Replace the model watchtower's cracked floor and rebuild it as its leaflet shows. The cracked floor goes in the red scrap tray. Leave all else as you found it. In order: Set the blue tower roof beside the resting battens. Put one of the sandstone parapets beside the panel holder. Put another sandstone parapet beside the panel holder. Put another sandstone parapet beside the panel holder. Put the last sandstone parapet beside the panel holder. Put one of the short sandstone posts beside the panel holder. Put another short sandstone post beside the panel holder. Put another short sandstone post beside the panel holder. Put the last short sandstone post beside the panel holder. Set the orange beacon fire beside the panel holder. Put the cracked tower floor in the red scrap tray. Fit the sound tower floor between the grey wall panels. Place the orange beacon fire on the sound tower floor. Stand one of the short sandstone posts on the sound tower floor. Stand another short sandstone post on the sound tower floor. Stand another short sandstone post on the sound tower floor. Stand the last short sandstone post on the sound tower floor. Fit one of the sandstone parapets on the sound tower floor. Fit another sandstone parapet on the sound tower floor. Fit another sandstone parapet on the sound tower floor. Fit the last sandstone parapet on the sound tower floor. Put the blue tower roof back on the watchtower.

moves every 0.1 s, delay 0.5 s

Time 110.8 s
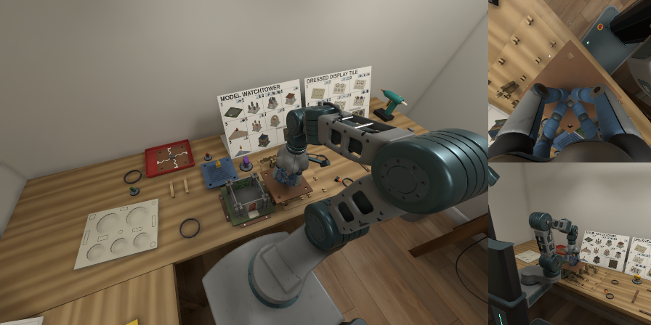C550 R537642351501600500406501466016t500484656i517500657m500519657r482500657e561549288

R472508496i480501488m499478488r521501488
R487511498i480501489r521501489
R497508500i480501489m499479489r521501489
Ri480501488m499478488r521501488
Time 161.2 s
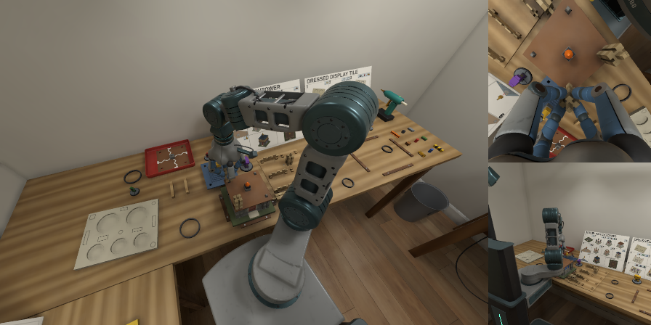C550 R486637355501600500406500466021t500480657i519500657m500520657r480500657e540548314

R500507500
R500507500
R500505500
hold
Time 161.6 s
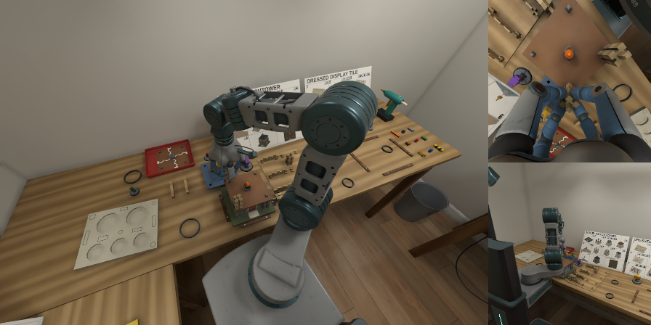C550 R485638355500600500406500466021t500480657i519500657m500520657r480500657e540548315

Ri486500493m501486493r513500494
Rm501487494r512500495
Rt500506498i489500495m501489495r510500496
Rt500502499i496500498m500496498r503500498
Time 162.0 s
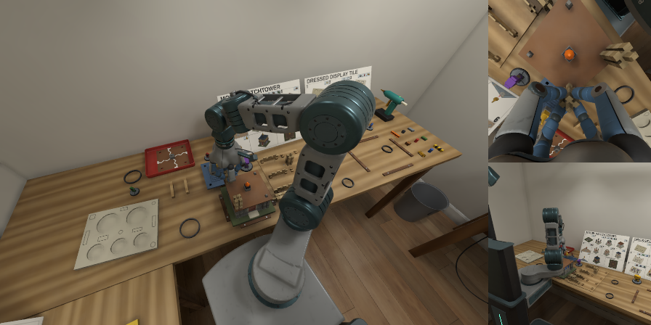C550 R486641355500600500406500466021t500480657i519500657m500520657r480500657e539548315

Rt500499500i501500500m500501500r499500500
Rt500497500i503500500m500503500r497500500
Rt500495500i505500500m500505500r495500500
Rt500492500i509500500m500508500r493500500
Rt500495500i507500500m500506500r495500500
Ri504500500
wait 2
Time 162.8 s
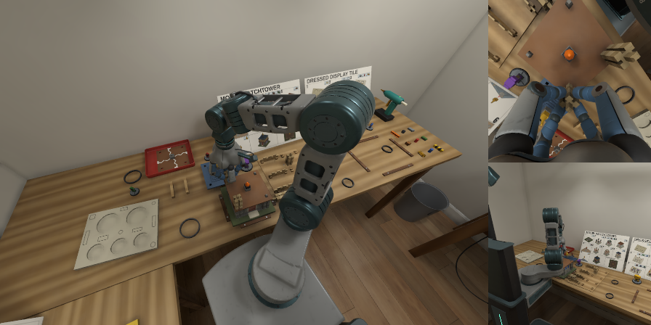C550 R486642355499600500406499466024t500478657i521500657m500522658r478500657e539548315

R500490500
R500479500
R501472501
R504472503
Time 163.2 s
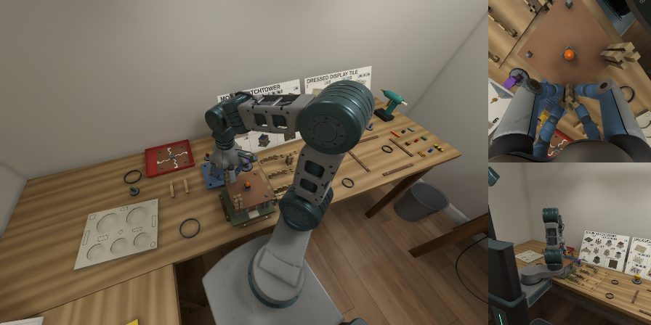C550 R486642355500600500406499466038t500472657i528500657m500528658r472500657e539548315

R517479511
R531489519
R543500525
R547506528500501499500
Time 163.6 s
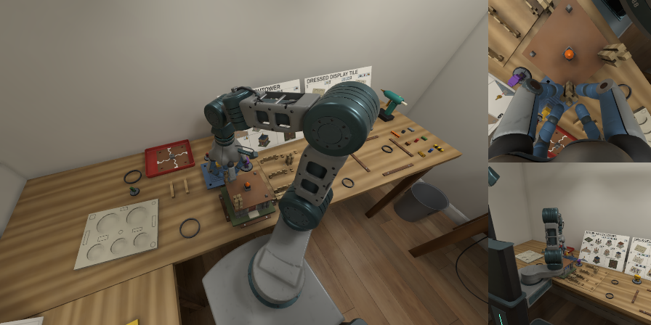C550 R486636355499600500406499466038t500472657i528500657m500529658r472500657e540548314

R548509530e509501502
R548510530
R549512529
R548513529
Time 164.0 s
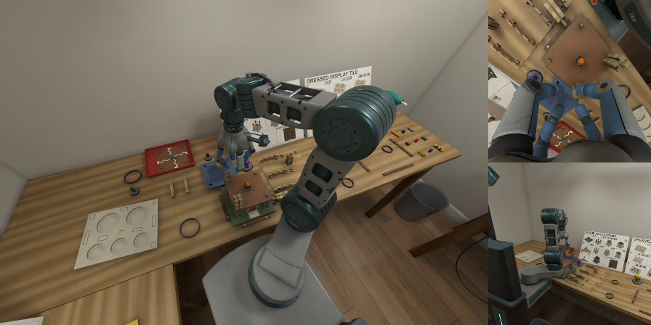C550 R495629361499600500406499465038t500472657i528500657m500529658r472500657e544548311

R547515529
R548516529501501500500
R547517529
R546518528
